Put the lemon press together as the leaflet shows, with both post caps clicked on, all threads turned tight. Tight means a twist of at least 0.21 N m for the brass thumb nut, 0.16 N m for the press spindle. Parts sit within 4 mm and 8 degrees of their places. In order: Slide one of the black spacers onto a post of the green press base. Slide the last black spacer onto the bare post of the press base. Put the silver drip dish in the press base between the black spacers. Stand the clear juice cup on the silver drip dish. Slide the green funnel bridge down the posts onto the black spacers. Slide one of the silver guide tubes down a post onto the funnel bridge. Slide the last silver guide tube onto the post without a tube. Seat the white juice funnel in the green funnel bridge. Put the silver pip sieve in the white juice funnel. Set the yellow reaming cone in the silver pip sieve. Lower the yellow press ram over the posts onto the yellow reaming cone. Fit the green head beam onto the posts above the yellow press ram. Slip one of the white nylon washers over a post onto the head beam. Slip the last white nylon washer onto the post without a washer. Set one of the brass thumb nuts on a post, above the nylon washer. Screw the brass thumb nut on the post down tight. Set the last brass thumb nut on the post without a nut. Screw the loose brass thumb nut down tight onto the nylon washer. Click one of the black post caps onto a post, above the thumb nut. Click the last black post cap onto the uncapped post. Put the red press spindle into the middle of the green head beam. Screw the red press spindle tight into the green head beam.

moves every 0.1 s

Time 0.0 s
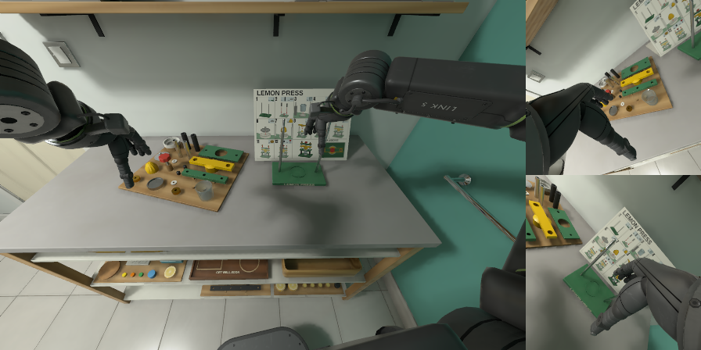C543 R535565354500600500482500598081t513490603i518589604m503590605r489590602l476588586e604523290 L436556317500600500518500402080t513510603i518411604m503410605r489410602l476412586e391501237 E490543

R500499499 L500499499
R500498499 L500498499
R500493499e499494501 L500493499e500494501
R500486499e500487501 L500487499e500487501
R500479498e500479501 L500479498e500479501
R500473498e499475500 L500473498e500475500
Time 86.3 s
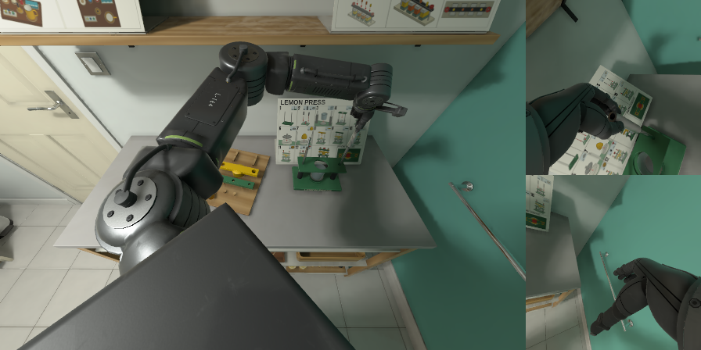C552 R624562266500600500575500567081t513490603i518589604m503590605r489590602l476588586e605520174 L579589370503600502447503415010t513472604i520449605m504449605r492464547l482465543e489538346 E548552

L498506499t499493498
L498506500
L499505500
hold
L499500499
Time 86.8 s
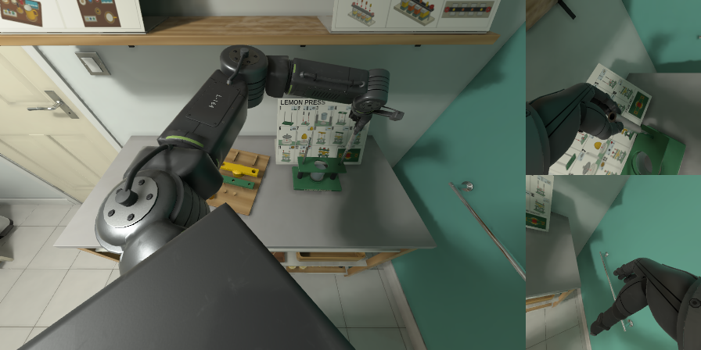C552 R624562266500600500575500567081t513490603i518589604m503590605r489590602l476588586e605520174 L579592370503600502447503415010t512472604i519449605m504449605r492464547l482465543e489540346 E548552

hold
hold
hold
L498508500497500494500t501494499
L497517500493500488500t501495499i500503499m501503498
L496526501491501484500e482520507
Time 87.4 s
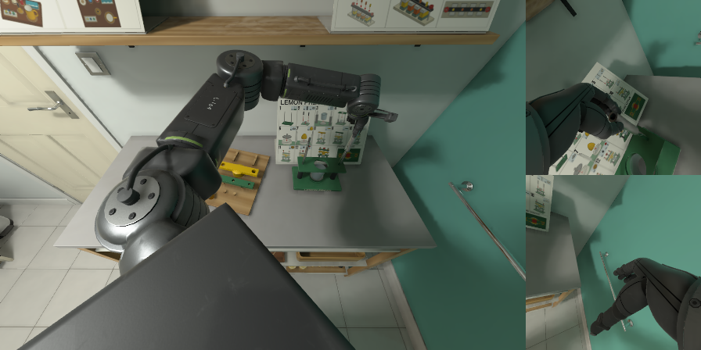C552 R624562266500600500575500567081t513490603i518589604m503590605r489590602l476588586e605520174 L579596370511599497447504415011t512473604i520450605m505449605r492464547l482465543e486542347 E548552

L496531501490501483500m500502499r499500501e481523506
L496535501489501483500m500503499e482525504
L496538501490501484500t501493498e485527503
L497533500493500488500i499504499m500504499r500499499
L498527499
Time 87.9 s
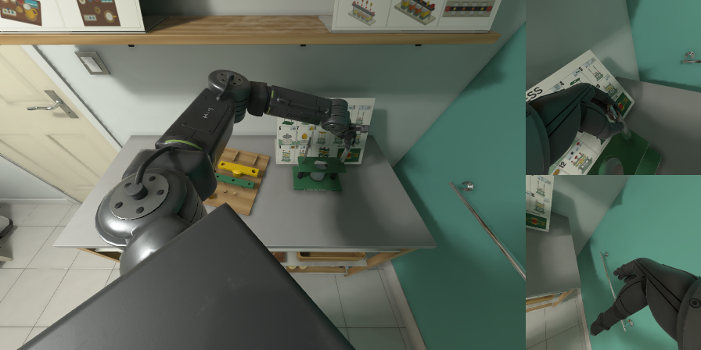C552 R624562266500600500575500567081t513490603i518589604m503590605r489590602l476588586e605520174 L579610370533593484447504415011t512473604i520449605m505449605r491464548l482465543e478552349 E548552

L499518499t501496499i499502499m500502499
L499512499r500500501l500500501
L500506499r500501501
L500503499i500503499m500502500
L499501499
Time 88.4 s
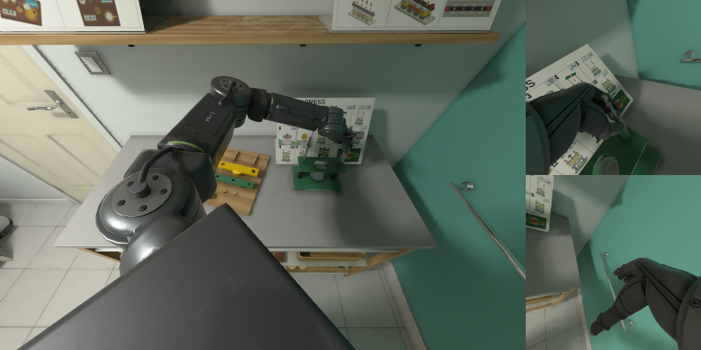C552 R624562266500600500575500567081t513490603i518589604m503590605r489590602l476588586e605520174 L579615370534593483447504415011t512473604i520449605m505449605r491465548l482465544e478555349 E548552

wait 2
L499499499t500498500i499501500m500501500
L499498499t500501500i499500500m500500499
Li500499500m500499500
Lt500502500i500498500m500498500
Lt500502500i500498500m500497500
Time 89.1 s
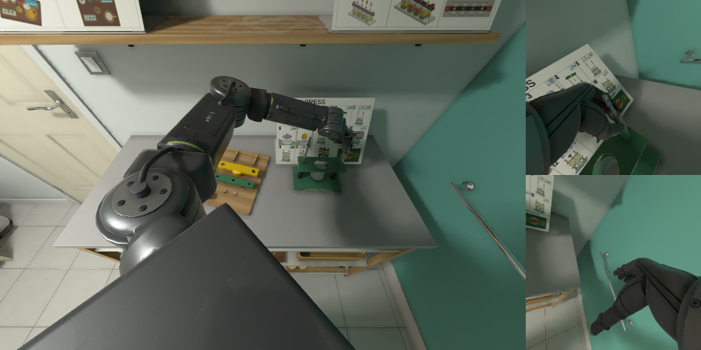C552 R624562266500600500575500567081t513490603i518589604m503590605r489590602l476588586e605520174 L579615370534593483447504415014t512474604i520448605m505447605r491465548l482465544e478555349 E548552

L498497500t500503500i500497500m500497500
L494486502t500506500i500494500m500494500r500501502l500500501
L487473506r500502503
L473468515500499501500r500501505l501502503
L459470524500497503500l500501503e467483503
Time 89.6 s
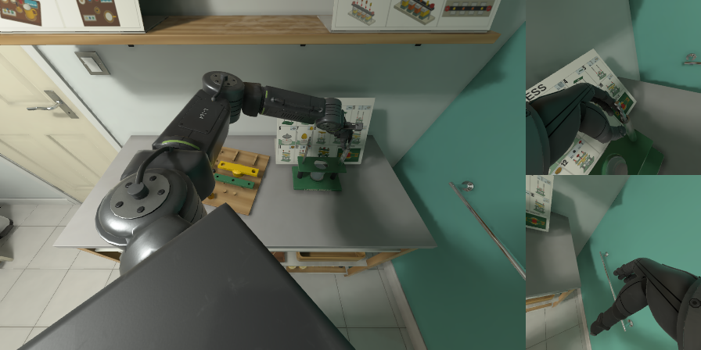C552 R624562266500600500575500567081t513490603i518589604m503590605r489590602l476588586e605520174 L574608373533593484447504415027t512480605i520441605m505441605r492466551l482466545e473552350 E548552

L448479530500495504500t501503500i500497500m500497500r500500503e462487501
L443487532501495504500l500500501e460491499
Re500498502 L441495531501495504500r500500502l501500501e459495497
L440499529501494505500l501500501
L439502527501494505500l500500501
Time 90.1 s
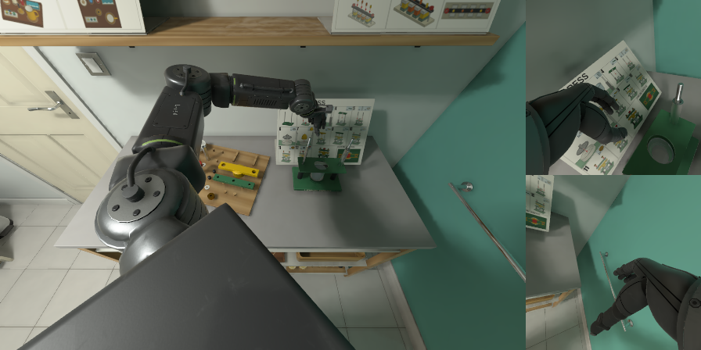C552 R624562266500600500575500567081t513490603i518589604m503590605r489590602l476588586e605520174 L550603387529595487454502411032t513483604i520438605m505438605r492466555l482467548e455549349 E548552

L438502525501493505500l500500501
L437505523501493505500l500500501
L437506521501493506500
L437508519501493506500
L436508517501493506500
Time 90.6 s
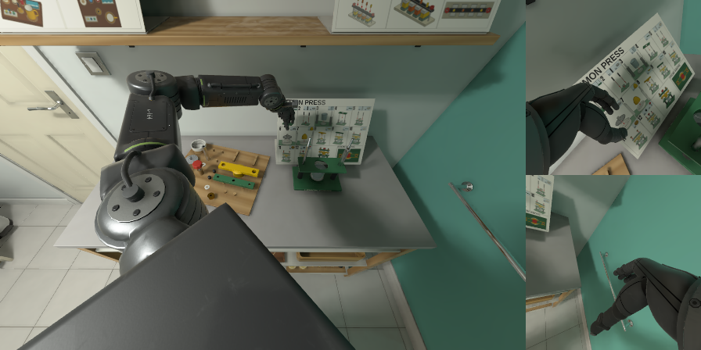C552 R624562266500600500575500567081t513490603i518589604m503590605r489590602l476588586e605520174 L523605397523597491464500407032t513483605i520438605m505438605r492466556l482467549e438550344 E548552

L435509515501492506500
L435510513501492506500
L435512511501492506500
L435512509501493506500
L435513506501493506500
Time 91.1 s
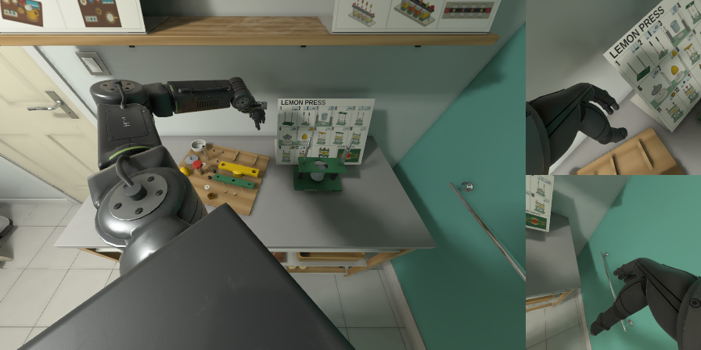C552 R624562266500600500575500567081t513490603i518589604m503590605r489590602l476588586e606520174 L494610404515599495475499403032t513483605i520438605m505438605r492466556l482467549e423551336 E548552

L435513504501492506500
L435514502501492506500e476503479
L435515501501493505500e477504478
L435516499501494505500e479505477
L435516496501494505500
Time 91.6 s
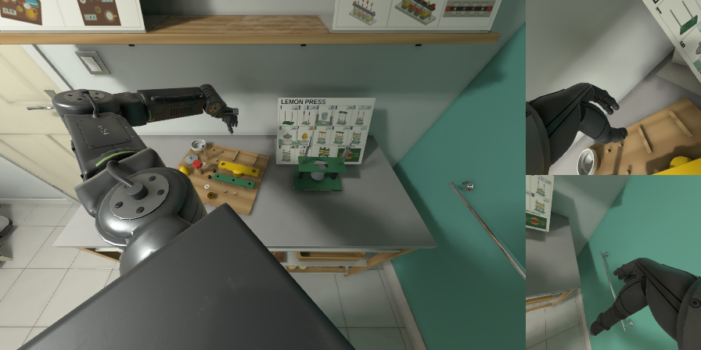C552 R625562266500600500575500567081t513490603i518589604m503590605r489590602l476588586e606520174 L464617406508600498485499401032t513483605i520438605m505438605r492466556l482467549e412552327 E548552

L436517493501494505500
L436519491501494505500
L440521489501495504500
L445522488501495503500
L460523490
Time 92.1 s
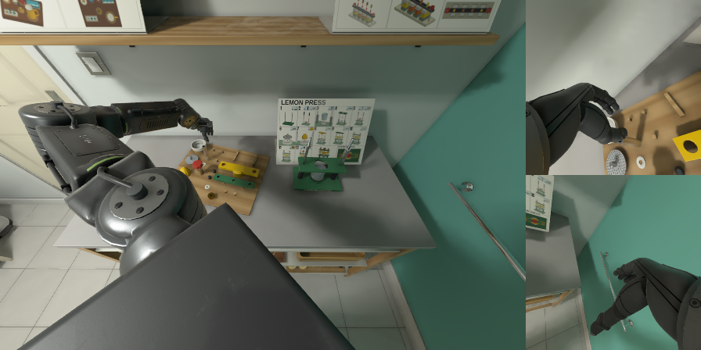C552 R625562266500600500575500567081t513490603i518589604m503590605r489590602l476588586e606520174 L437626403502600500494500400032t513483605i520438605m505438605r492466556l482467549e405552317 E548552

L476521493501498502500
L490514496
L497506498
hold
hold
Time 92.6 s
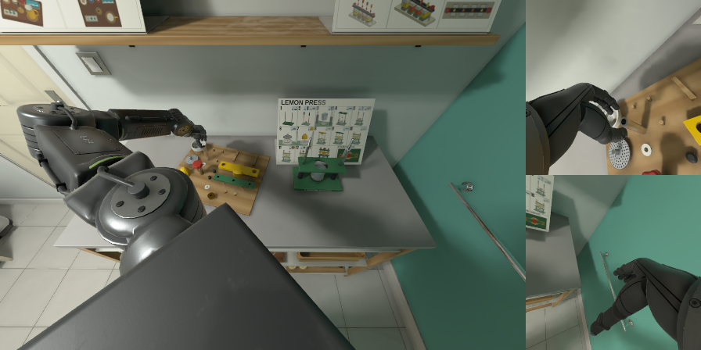C552 R625562266500600500575500567081t513490603i518589604m503590605r489590602l476588586e606520174 L431632401500600500496500400032t513483605i520438605m505438605r492466556l482467549e404552317 E548552

hold
hold
hold
L501499499
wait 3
L500503498
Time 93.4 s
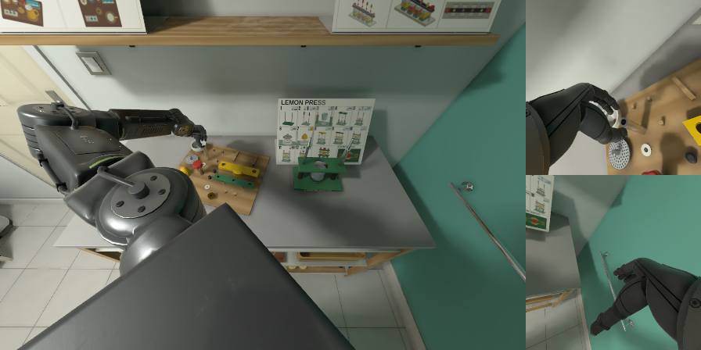C552 R625562266500600500575500567081t513490603i518589604m503590605r489590602l476588586e606520174 L431632401500600500496500400032t513483605i520438605m505438605r492466556l482467549e404552317 E548552

L500508498
L500513498e504504505
L500515499t500497500i500503500m500502500l500501501e505506507
L500514499t500491500i500508500m500508500
L500513499t500488500i500512500m500511500
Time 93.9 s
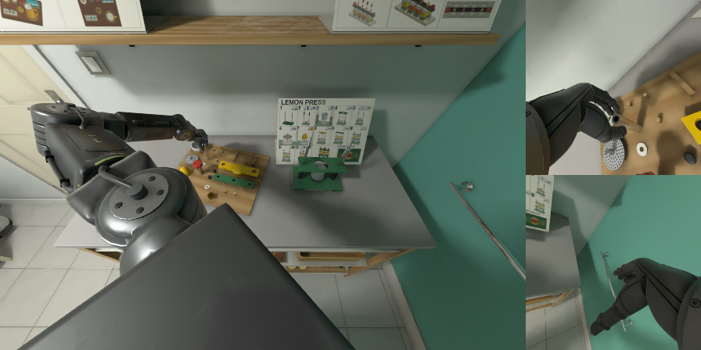C552 R625562266500600500575500567081t513490603i518589604m503590605r489590602l476588586e606520174 L431638401500600500496500400023t513478605i520443605m505442605r492466556l482467550e406553319 E548552

L500509498t500489500i500511500m500511500
L500506498t500496499i499502499m500501500
Lt500492497i499503498m500502498r500500498l501499498
L500501499t501487495i499504498m500505497
Lt501489496r500500497
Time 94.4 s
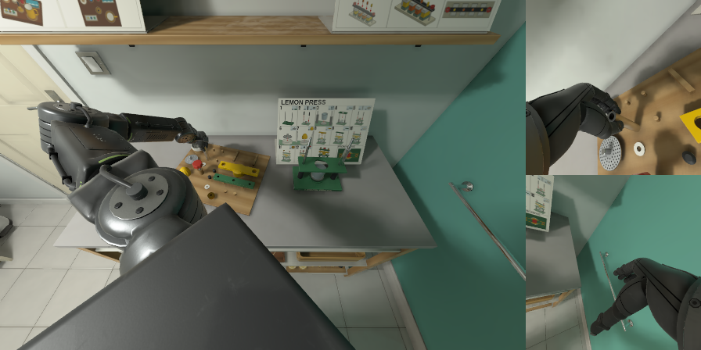C552 R625562266500600500575500567081t513490603i518589604m503590605r489590602l476588586e606520174 L431641401500600500496500400011t513471604i520449605m505447604r492466554l482467549e407554320 E548552

Lt500495499i499503500m500504499l501500498
Li499503499r500500498
L500497499r500500498l500500498
L500488499499499500500t501493498r500500498l500500498
L502476498499500500500
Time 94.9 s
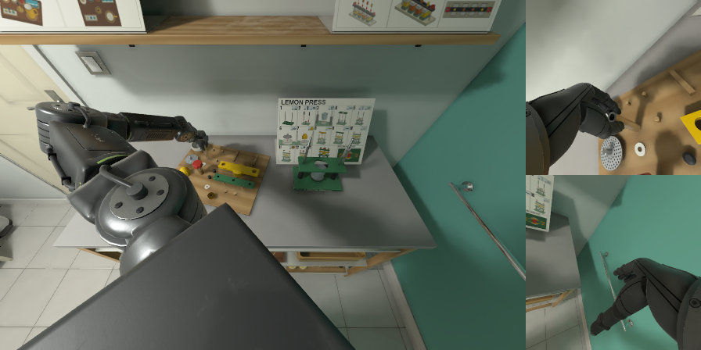C552 R625562266500600500575500567081t513490603i518589604m503590605r489590602l476588586e606520174 L431638401500600500496500400011t513472604i519449605m505447605r492466551l482467546e407553320 E548552

L512464495500502500500t501492498m500504499r500500498l500500498
L525457491500504500500
L540457488500506500500t500491497i500504499m500505498r500499498l500499498
L550461486500508500500t500490497i500505499m500506498r500499498e497500495
L556465485500509500500t500489496i499506498m499507497
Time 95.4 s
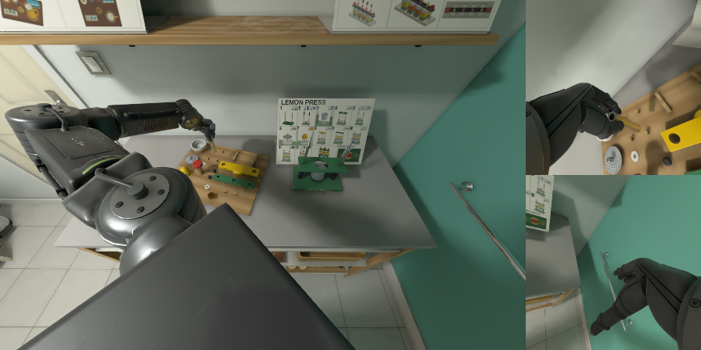C552 R625562266500600500575500567081t513490603i518589604m503590605r489590602l476588586e606520174 L446622397500600500488500401010t513471604i520450605m505447605r492465548l482466543e403552315 E548552

L558467484500510500500r500499499l500499499
L559469484500510500500
L559470483500511499500i499505499
L559470483499511499500
L559470483499512500500
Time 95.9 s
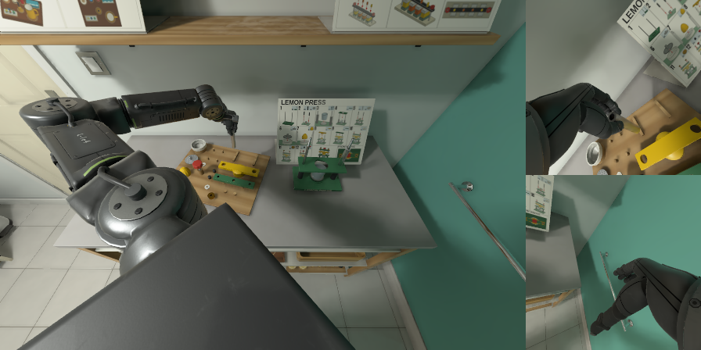C552 R625562266500600500575500567081t513490603i518589604m503590605r489590602l476588586e606520174 L472608390500600500473500404010t513471604i520450605m504448605r492465547l482465543e406551320 E548552

L559470483500512500500
L559471483500512500500
L559471483500512499500
L559471483500511499500
L559470483500511499500
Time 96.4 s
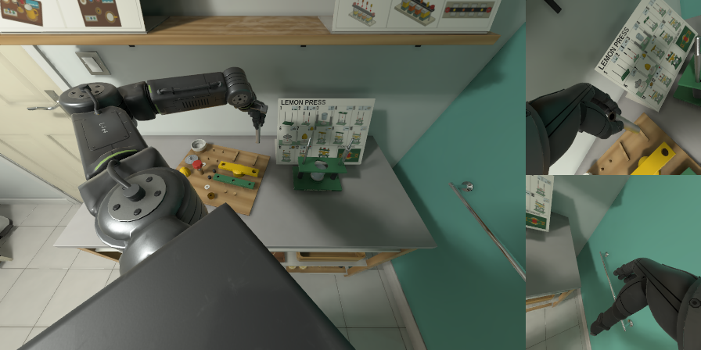C552 R625562266500600500575500567081t513490603i518589604m503590605r489590602l476588586e606520174 L498595383500600500456500410010t513471604i520450605m504448605r492465547l482465543e416550331 E548552

L559470483500511500500
L559470483500511500500
L559471483500510500500e544489525
L559471482500510499500e546485523
L558471483500509499500
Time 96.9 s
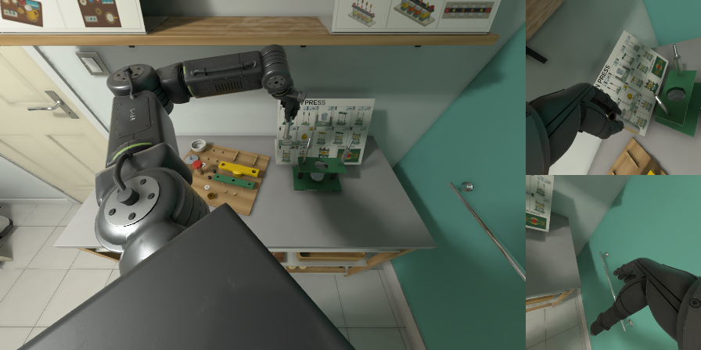C552 R624562266500600500575500567081t513490603i518589604m503590605r489590602l476588586e605520174 L524583376500600500442499418010t513471604i520450605m504448605r492465547l482465543e434546342 E548552

L554474483500508500500
L549479485500506500500
L535490489500504500500
L521500493500503499500
L509505496
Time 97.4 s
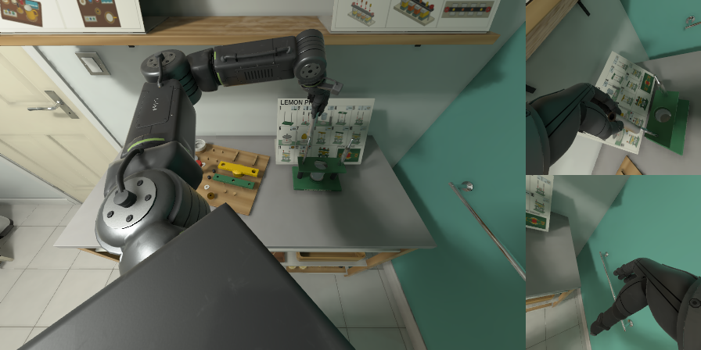C552 R624562266500600500575500567081t513490603i518589604m503590605r489590602l476588586e605520174 L541577372499600499436499423010t513471604i520450605m504448605r492465547l482465543e450542348 E548552

hold
hold
hold
hold
hold
